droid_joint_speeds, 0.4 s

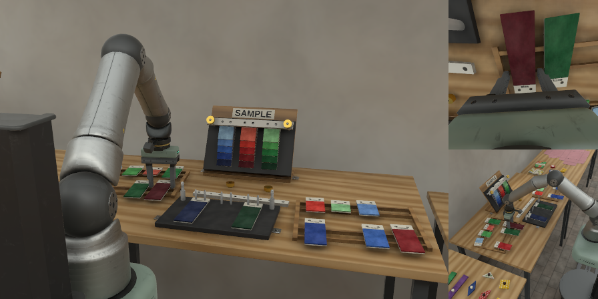R joints -11 46 -1 83 0 50 4, 633 113 24, 0 0 -100, -12 99 0, 60. Torso joints 511. Base. Camera -618 -448 533, 92 26 -28, 27 -96 -1

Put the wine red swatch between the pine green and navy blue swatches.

[0.00, 0.00, 0.00, 0.00, 0.00, 0.00, 0.00, 0.56, 0.000, 0.000, 0.000, 0.000]
